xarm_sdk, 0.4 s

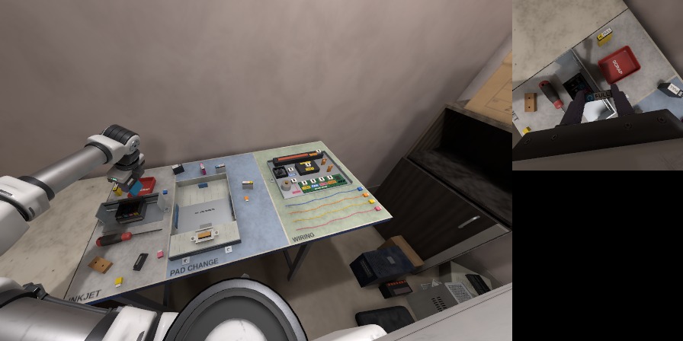R 762 312 144, 22 38 -90, 92 -39 6, 47. Base. Camera 249 -21 604, 69 -18 -70, -26 -97 0
arm.set_servo_cartesian([762.3, 311.9, 144.4, 176.2, -25.7, 68.6])
arm.set_gripper_position(362)
base.move(0.0, 0.0, 0.0)

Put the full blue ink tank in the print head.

arm.set_servo_cartesian([721.6, 352.4, 138.4, 180.5, -32.2, 88.5])
arm.set_gripper_position(287)
